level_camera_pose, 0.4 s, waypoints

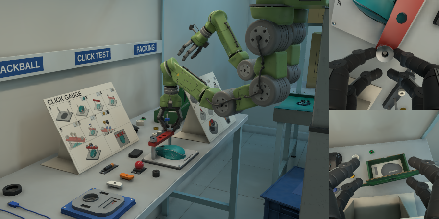R 116 197 1883, -57 74 35, 53 0 85, 74, tips 18 -45 146, 18 45 147, -18 45 147, -18 -45 147. L 29 462 1467, 0 100 1, -100 0 6, 23, tips 18 20 147, 18 -19 147, -18 -10 145, -18 13 144. Base. Camera 562, 0 25 97, 100 -1 0
R529549721443574535553500585074t500500500i500500500m500500500r500500500 L507616617500600501400500506023t500500500i500500500m500500500r500500500 B500500500

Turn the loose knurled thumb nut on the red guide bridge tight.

R529549721443574535553500585075m500499500 L511616614500600500446499584007t500489496i500513495m500506497r500495498
